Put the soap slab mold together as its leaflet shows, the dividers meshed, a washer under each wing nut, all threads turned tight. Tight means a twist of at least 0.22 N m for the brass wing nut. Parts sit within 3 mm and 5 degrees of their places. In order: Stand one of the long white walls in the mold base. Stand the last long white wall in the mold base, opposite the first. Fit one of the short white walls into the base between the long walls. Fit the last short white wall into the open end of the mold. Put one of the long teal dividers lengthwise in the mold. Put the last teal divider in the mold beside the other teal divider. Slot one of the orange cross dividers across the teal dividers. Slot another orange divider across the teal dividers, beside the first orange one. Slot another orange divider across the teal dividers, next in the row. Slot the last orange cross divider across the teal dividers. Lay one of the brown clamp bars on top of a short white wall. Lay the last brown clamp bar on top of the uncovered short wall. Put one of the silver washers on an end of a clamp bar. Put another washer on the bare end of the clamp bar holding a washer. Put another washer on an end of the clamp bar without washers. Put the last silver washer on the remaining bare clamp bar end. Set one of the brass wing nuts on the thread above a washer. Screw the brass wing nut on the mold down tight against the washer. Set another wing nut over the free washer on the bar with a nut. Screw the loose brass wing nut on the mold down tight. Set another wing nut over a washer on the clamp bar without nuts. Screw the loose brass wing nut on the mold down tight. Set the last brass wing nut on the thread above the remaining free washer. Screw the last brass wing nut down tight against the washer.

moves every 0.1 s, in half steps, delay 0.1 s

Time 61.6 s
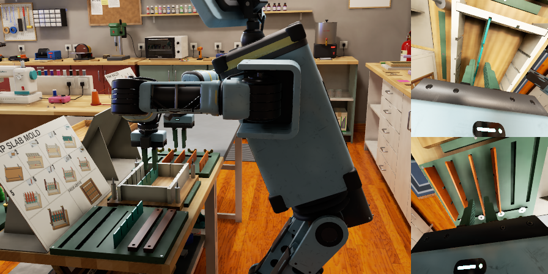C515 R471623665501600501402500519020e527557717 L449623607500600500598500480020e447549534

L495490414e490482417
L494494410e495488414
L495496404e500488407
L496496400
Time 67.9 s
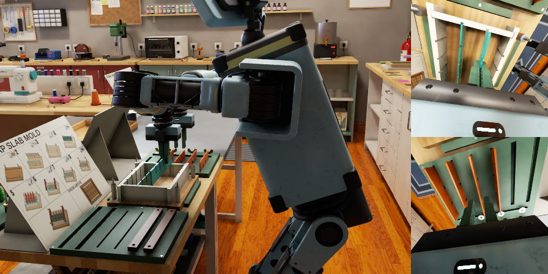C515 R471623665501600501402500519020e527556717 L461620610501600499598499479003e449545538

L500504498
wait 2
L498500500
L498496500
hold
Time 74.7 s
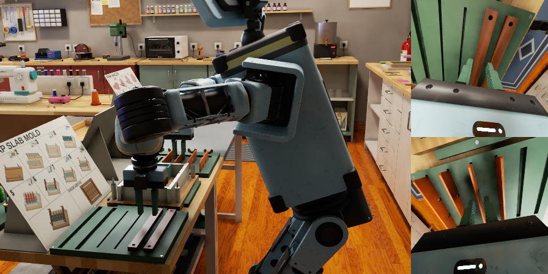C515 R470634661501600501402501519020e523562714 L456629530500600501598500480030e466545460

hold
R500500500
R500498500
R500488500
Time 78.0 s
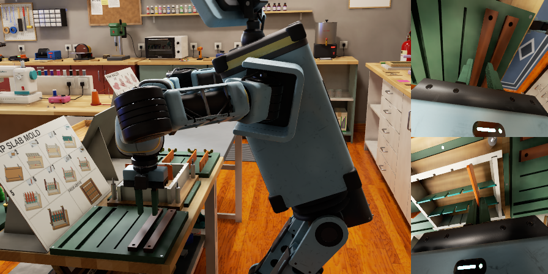C515 R452619585500600501481502402003e474559659 L456629530500600501598500480030e466545460

R500510500
R500508500
hold
R500502500
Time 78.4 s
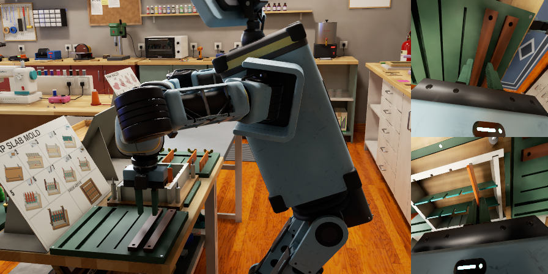C515 R452621586499600501481501402003e474560659 L456629530500600501598500480030e466545460

hold
hold
R500510500
R500520500
R500528500
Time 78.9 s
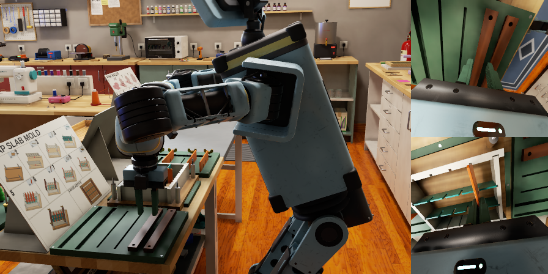C515 R452622585499600501481501402003e474560659 L456629530500600501598500480030e466545460

R500532500
R500532500
R500530500
R500522500
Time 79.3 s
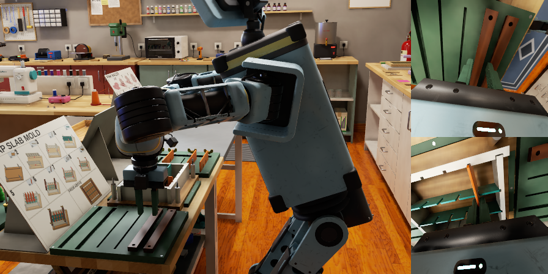C515 R452629585499600501481501402003e475564659 L456629530500600501598500480030e466545460

R500516500500500500517
R500508500
hold
R500500500
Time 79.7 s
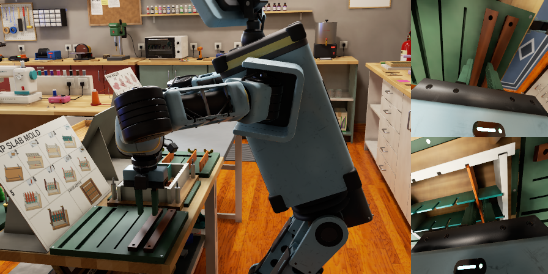C515 R452632585499600501481501402020e475566658 L456629530500600501598500480030e466545460

R500498500
R500488500
R500474502
R501458511500506500500
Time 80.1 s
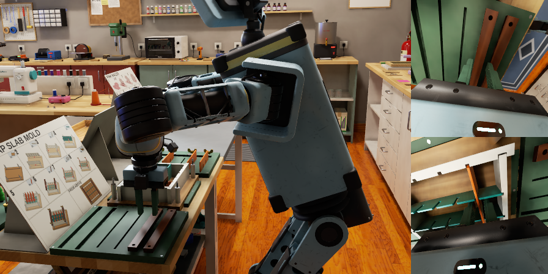C515 R452631585499600501481501402020e475565658 L456629530500600501598500480030e466545460

R501450521500512500500
R503462538500522500500e505472536
R505480555500532500500
R506492574500542498500
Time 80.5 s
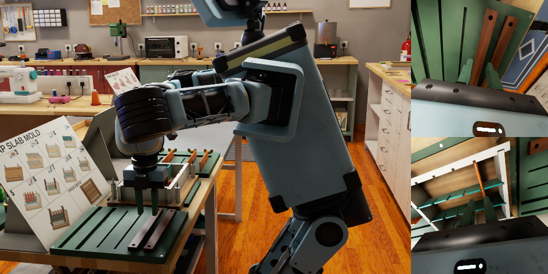C515 R452622590499600501472501404020e475560664 L456629530500600501598500480030e466545460

R507494588500550500500
R509496597500556500500
R510496601500558500500
R509498603500558498500
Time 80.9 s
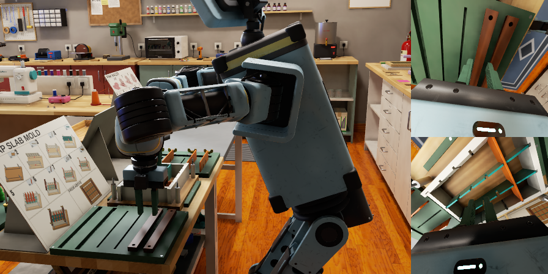C515 R453621609499600501439501421020e483559680 L456629530500600501598500480030e466545459

R509498603500558498500
R510498601500560500500
R508496601500560500500
R507496603500558500500
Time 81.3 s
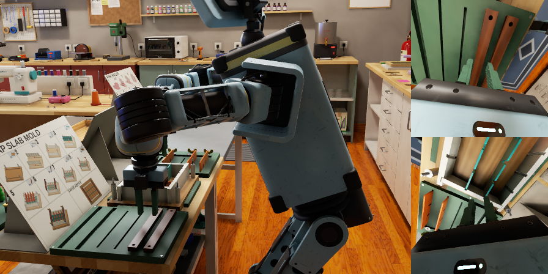C515 R455620631500600501410500456020e496559697 L456629530500600501598500480030e466545459

R508496601500556500500e565486551
R509498589500550500500
R506500576502544500500
R505512561502536499500
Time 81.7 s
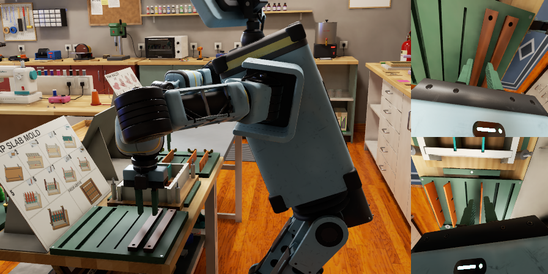C515 R457619653500600501400500496020e510557709 L456629530500600501598500480030e466545459

R502522548500528500500
R501528529500516500500
R501526511500506500500
R500514502
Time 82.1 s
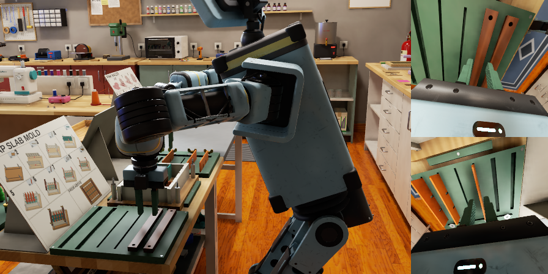C515 R458623663501600501402500518020e517558712 L456629530500600501598500480030e466545459

R500504502
hold
hold
R500510498 L503504511
R500522498 L505508520
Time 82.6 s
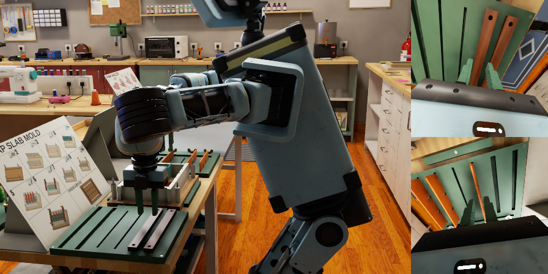C515 R458625664500600501402500519020e517559712 L456629530500600501598500480030e466545460

R500534500 L505512522
R500542500 L503512519
R502538500 L503508513
R500526500500500500480
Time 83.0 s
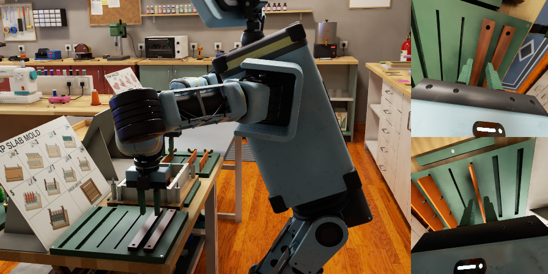C515 R458632664501600501402500519020e517561712 L457631535501600501598500480030e462546464

R500512500 L500500500
hold
hold
hold
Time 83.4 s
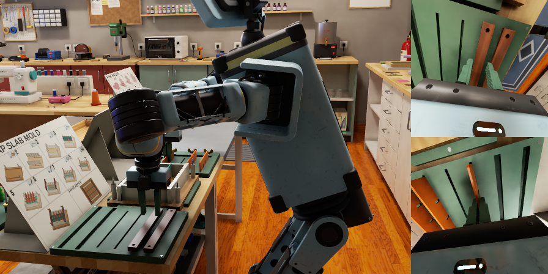C515 R458636664501600501402500519003e517563711 L457631535501600501598500480030e462547464

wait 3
R500498500
R500488500
R500472498
R500450494500496500500
R500436484500490498500e490470500
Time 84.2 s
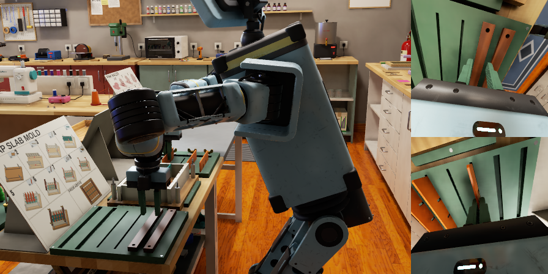C515 R458633664500600501402500519003e517562712 L457631535501600501598500480030e462547464

R497438462500476498500
R496448441500460500500
R494464426500450500500
R494478416500446500500
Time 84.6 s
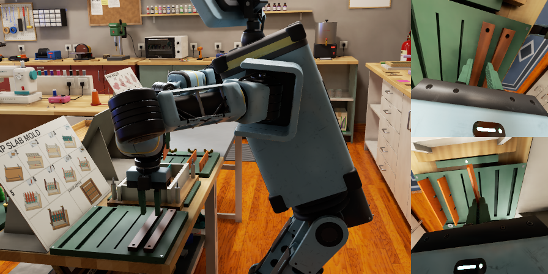C515 R458620656501600501400501500003e512557710 L457631535501600501598500480030e462547464

R494486408500440500500
R492488399500434500500e431494446
R491488395498432500500e431494437
R493488397498432500500e435494432
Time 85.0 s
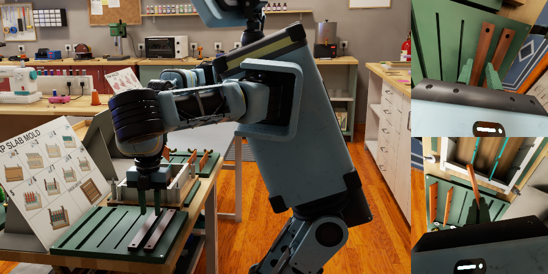C515 R456616636500600502410501456003e498556700 L457631535501600501598500480030e462547464

R494488400500432500500
R495490404500436500500
R493490414500444500500
R494496424500450500500
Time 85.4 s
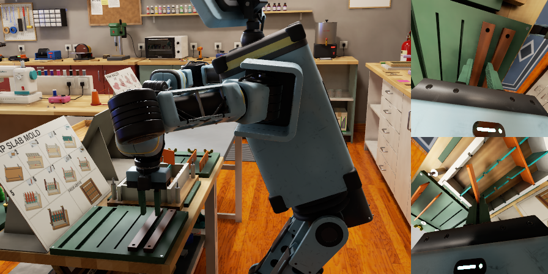C515 R455613614500600502444502417003e485555685 L457631535501600501598500480030e462547464

R496504433498456500500
R496514441498462500500
R498522460500474502500
R499524481500486502500
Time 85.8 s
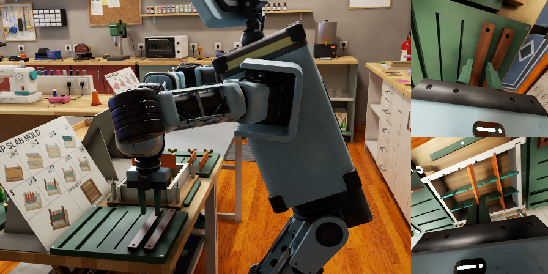C515 R454614598501600501475502403003e478556672 L457631535501600501598500480030e462547464

R500516494
hold
hold
hold
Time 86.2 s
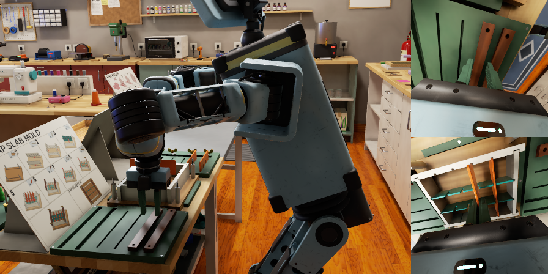C515 R454618596500600501481501402003e477558669 L457631535501600501598500480030e462547464

R500504500
R500510500
R500512500
R500510500
R500508500
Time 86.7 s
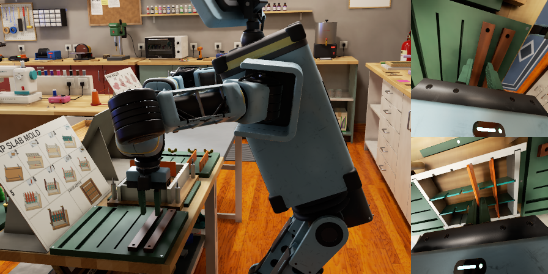C515 R454619596500600501481501402003e477558669 L457631535501600501598500480030e462547464

R500508502
hold
hold
hold
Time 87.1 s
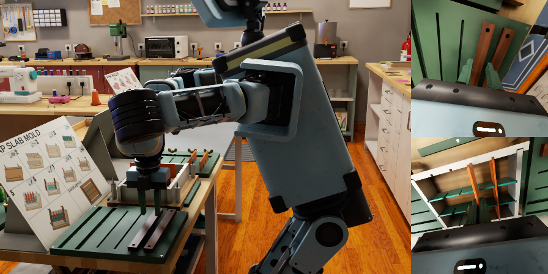C515 R454621596500600501481501402003e477559669 L457631535501600501598500480030e462547464

R500510500
R500522500
R500530500
R500532500
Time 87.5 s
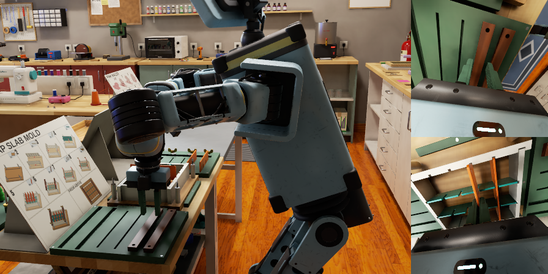C515 R454623596500600501481501402003e477561669 L457631535501600501598500480030e462547464

R500530500
R500528500
R500524500
R500516500500500500517
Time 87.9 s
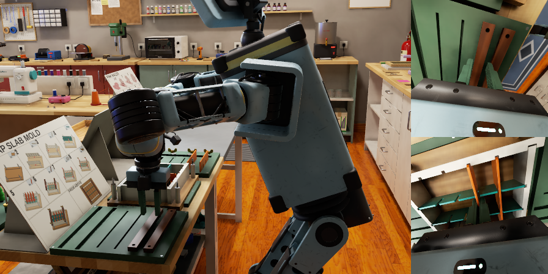C515 R454630596500600501481501402003e478564669 L457631535501600501598500480030e462547464

R500508500
hold
hold
R500498500
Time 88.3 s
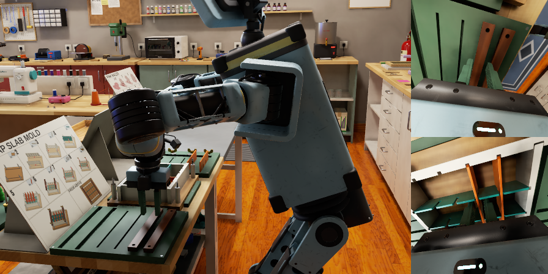C515 R453632596500600501481501402020e478565668 L457631535501600501598500480030e462547464

R500486500
R500472502
R504458509500506500500
R510450519500516500500
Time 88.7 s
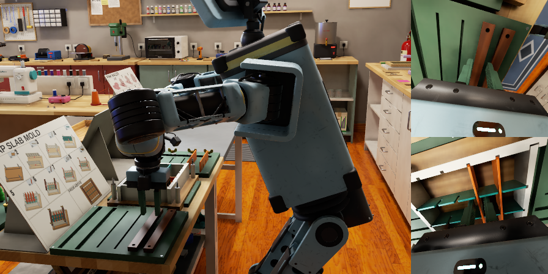C515 R454629596500600501481501402020e478564669 L457631535501600501598500480030e462547464

R518462535500526500500
R522480553500536500500
R530492571500550500500e537490567
R536496585500560500500
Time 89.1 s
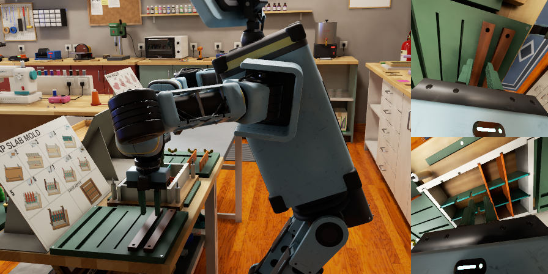C515 R457621604500600501463501407020e481560677 L457631535501600501598500480030e462547464

R543496593500566498500
R544498596500568498500
R542496595500568500500
R542498595500568500500
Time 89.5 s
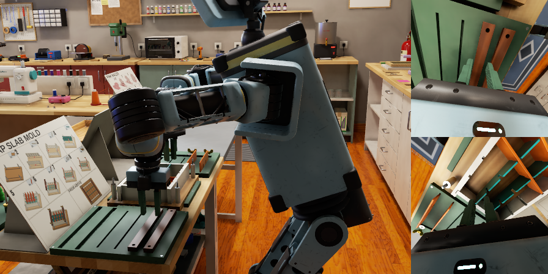C515 R466620624500600501423501436020e494559695 L457631535501600501598500480030e462546464

R544498596500568498500
R542496595500566498500
R537496583502560500500
R533500572502552500500e577486538
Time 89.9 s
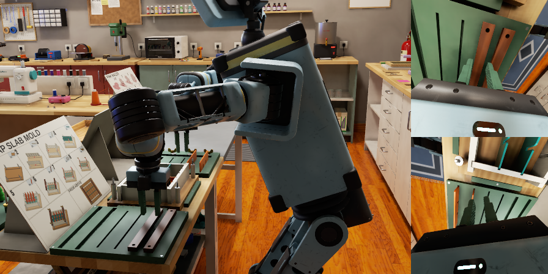C515 R475620644500600501402500482020e514558711 L457631535501600501598500480030e462546464

R527510558500542500500e564490526
R520520544500532500500e551498519
R512528526500518498500
R505528512500508498500
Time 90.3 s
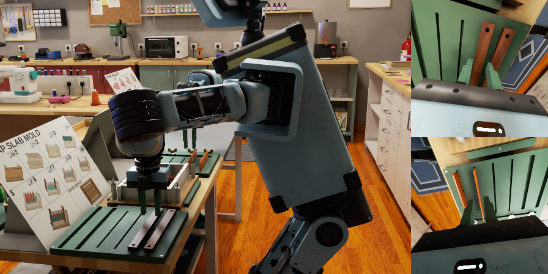C515 R481622658500600501401500515020e529557717 L457631535501600501598500480030e462547464

R499516504
hold
hold
hold
R500510500
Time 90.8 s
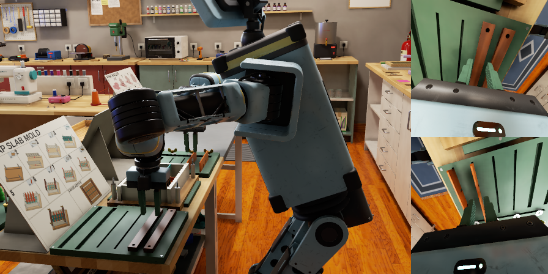C515 R482625659501600501402500519020e531558718 L457631535501600501598500480030e462547464

R500520500
R500534500
R500542500
R500538500
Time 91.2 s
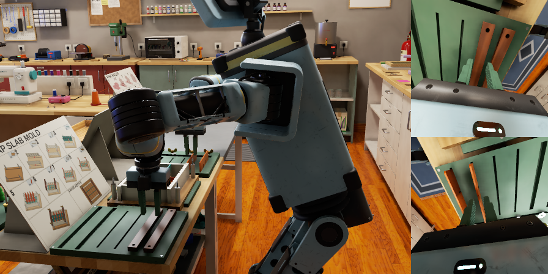C515 R482630659501600501402501519020e530559717 L457631535501600501598500480030e462547464

R500526500500500502480
R500512500
hold
hold
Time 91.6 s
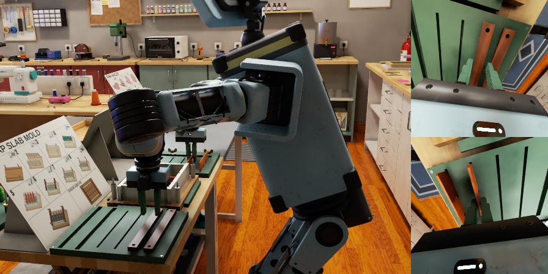C515 R482636659500600501402500519004e530562717 L457631535501600501598500480030e462547464

R500498500
R500488500
R500476498500498500500
R499456496500496500500
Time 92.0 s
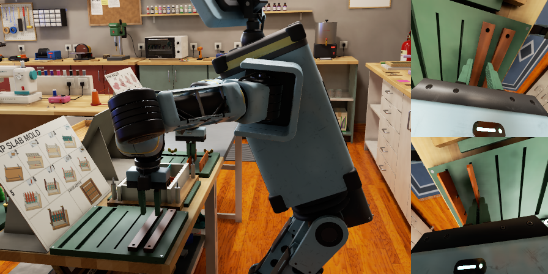C515 R482634659500600501402500519003e530562717 L457631535501600501598500480030e462547464

R494440490500492498500
R486438474500478498500
R478446455500462500500e450480485
R473462444500454500500
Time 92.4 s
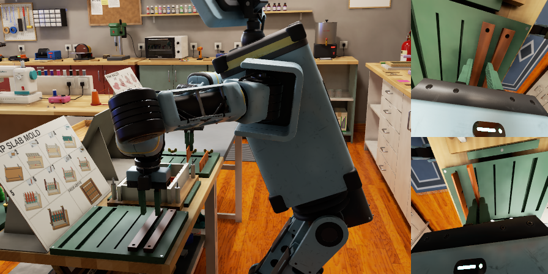C515 R480622655500600501400500506003e527558717 L457631535500600501598500480030e462546464

R468474436500446500500
R465484427500438500500
R460486420500432500500
R458486413500428500500
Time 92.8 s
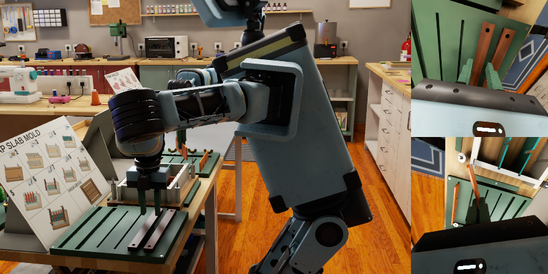C515 R472616640500600501407501463003e512557709 L457631535501600501598500480030e462547464

R456486413500428500500e418490434
R459488418500432500500e428488435
R463488425498436500500e440492435
R469492435498444500500e452496443
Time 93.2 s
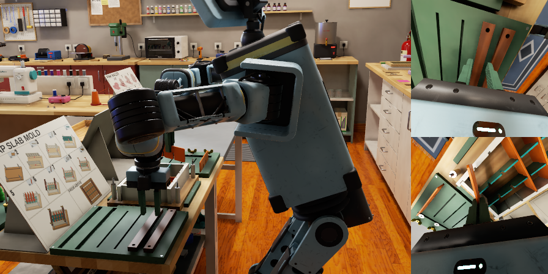C515 R463614622500600502439502420003e493555695 L457631535501600501598500480030e462547464

R471496443500452502500
R474506448500456502500
R477516453500460500500
R487522470500474500500
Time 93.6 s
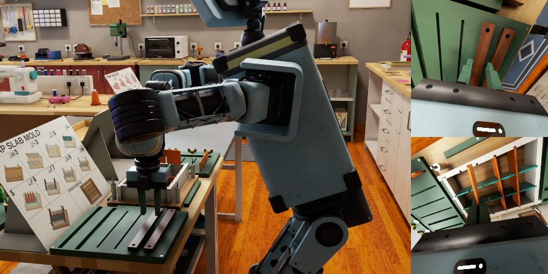C515 R457614609500600501472501404003e484555683 L457631535501600501598500480030e462546464

R493522486500488500500
R499514498
hold
hold
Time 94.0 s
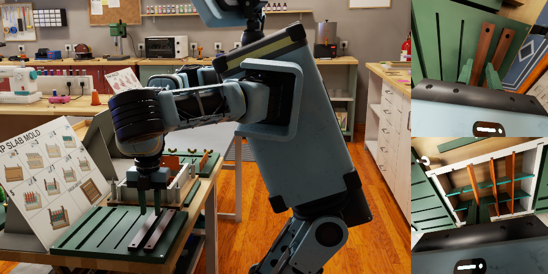C515 R456618606500600502481502402003e481557679 L457631535501600501598500480030e462547464

hold
R500504498500500502500
R499510498
R498512500
R500510500
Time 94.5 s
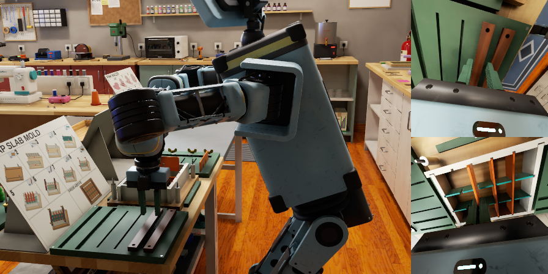C515 R456619606499600501481501402003e482558679 L457631535501600501598500480030e462546464

R500510500
R500508500
hold
hold
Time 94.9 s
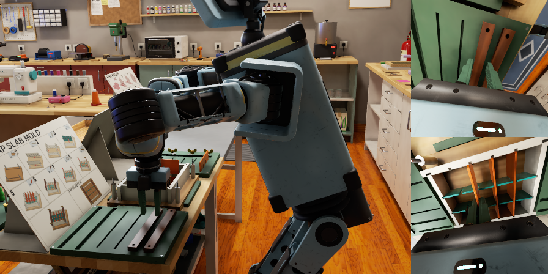C515 R455621606499600501481501402003e482559678 L457631535501600501598500480030e462546464

hold
R500512500
R500522500
R500530500
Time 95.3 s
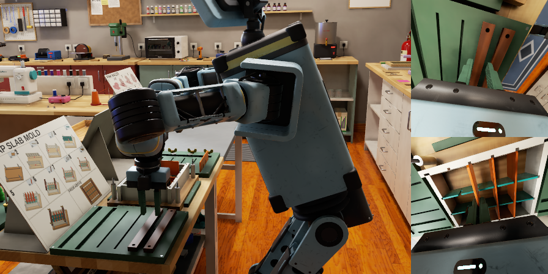C515 R456623606500600501481501402003e482559678 L457631535501600501598500480030e462546464

R500532500
R500532500
R500528500
R500522500
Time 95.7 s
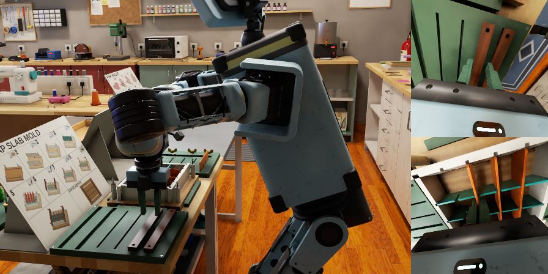C515 R455629606499600501481501402003e482563678 L457631535501600501598500480030e462546464

R500516500500498500517
R500508500
hold
hold
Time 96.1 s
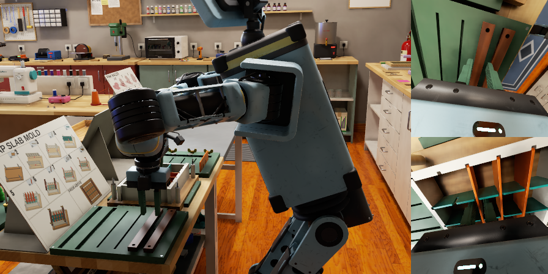C515 R456632606499600501482501402020e482565677 L457631535501600501598500480030e462546464

R500498500
R500488500
R501476502500502500500
R506460510500510500500
R514452520500518500500
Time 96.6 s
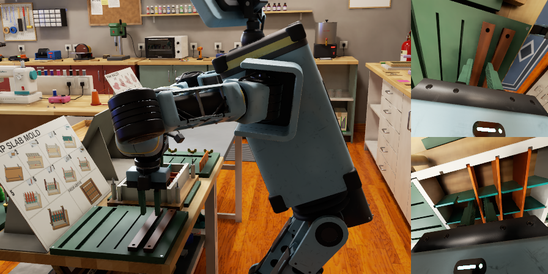C515 R456630606499600501481501402020e482564678 L457631535501600501598500480030e462546464

R525462533500528500500
R533478543498538500500
R540488553500548500500
R548494564500556500500e547494561
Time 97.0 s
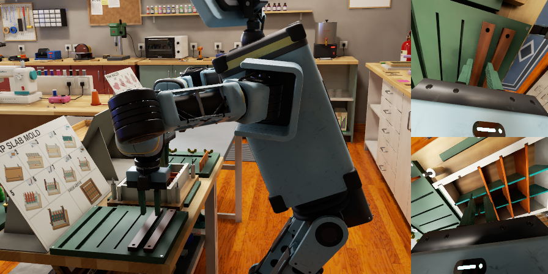C515 R460622613499600501461501408020e486560686 L457631535501600501598500480030e462547464

R554498571500562500500e559494568 Le497494503
R559496579500568498500
R560496581500572498500
R561498579500572498500
